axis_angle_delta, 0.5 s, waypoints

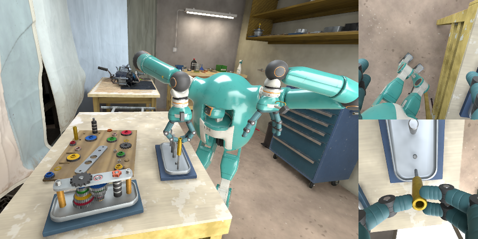R 504 -49 157, -1 7 -100, -61 79 6, 7, tips 0 -14 130, 12 10 131, -12 12 131. L 358 231 218, 0 0 -100, 69 -73 0, 126, tips 0 75 145, 12 -74 147, -12 -74 147. Base. Camera 1106 220 503, -85 -39 -36, -44 89 7

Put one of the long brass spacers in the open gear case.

right position: 0.0 0.0 -6.0; gripper: 0.0; thumb: 0.0 0.7 -0.4; index: 0.0 -0.5 -0.3; middle: 0.0 -1.0 -0.6
base: 0.0 0.0 0.0
